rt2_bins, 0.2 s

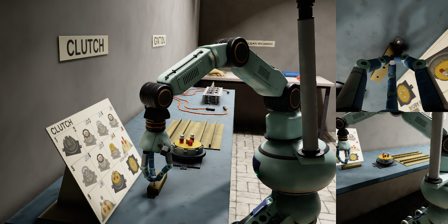R 419 475 47, 1 -1 -100, 100 -6 1, 8, tips 0 -13 146, 11 7 146, -9 6 146. Base. Camera 260 1390 476, 13 -96 -24, -99 -14 3

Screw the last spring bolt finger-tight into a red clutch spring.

0 128 128 134 128 128 128 255 128 128 128 128 128 128 128 128 128 128 128 128
